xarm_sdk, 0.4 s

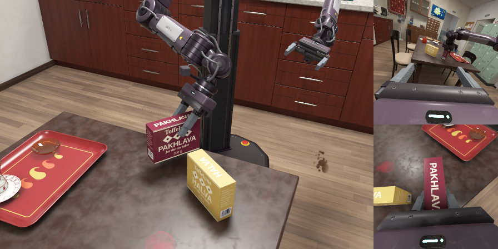R 547 -427 866, 12 -63 -77, -98 -19 0, 45. L 378 98 944, 54 -84 -7, -81 -54 21, 110. Camera 1347 -697 1401, -80 30 -53, 34 94 1
right.set_servo_cartesian([546.7, -426.8, 866.2, -180.0, -40.1, -79.1])
right.set_gripper_position(347)
left.set_servo_cartesian([377.7, 97.8, 943.6, 108.4, -76.9, 14.9])
left.set_gripper_position(850)

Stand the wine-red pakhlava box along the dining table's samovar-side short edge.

right.set_servo_cartesian([538.7, -423.0, 867.0, -180.0, -39.9, -62.1])
right.set_gripper_position(301)
left.set_servo_cartesian([377.7, 97.9, 943.6, 108.3, -77.0, 15.0])
